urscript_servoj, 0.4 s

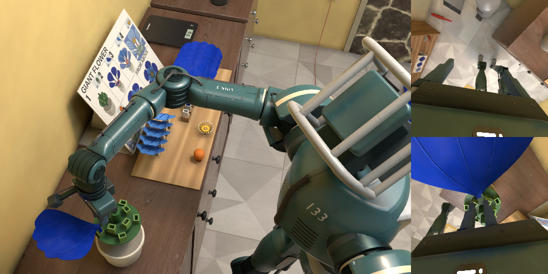R joints 95 26 -91 74 94 -92 19, 552 -138 241, 0 0 -100, 48 -87 -1, 19. L joints 104 56 -90 114 -78 97 -122, 407 235 298, 0 0 -100, 0 -100 0, 110. Torso joints 441. Base. Camera 467 447 1242, -17 -61 -78, -98 21 5
servoj([1.6516, 0.4570, -1.5966, 1.2907, 1.6435, -1.5997, 0.3283]) # right
rq_move(211) # right
servoj([1.8224, 0.9839, -1.5784, 1.9814, -1.3622, 1.6984, -2.1309]) # left
rq_move(0) # left
set_torso([0.441])
set_base([0.000, 0.000, 0.0000])

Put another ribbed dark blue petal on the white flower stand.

servoj([1.7793, 0.5896, -1.5642, 1.4102, 1.7298, -1.7242, 0.4943]) # right
rq_move(194) # right
servoj([1.8236, 0.9817, -1.5779, 1.9807, -1.3611, 1.6998, -2.1292]) # left
set_base([0.000, 0.000, 0.0001])
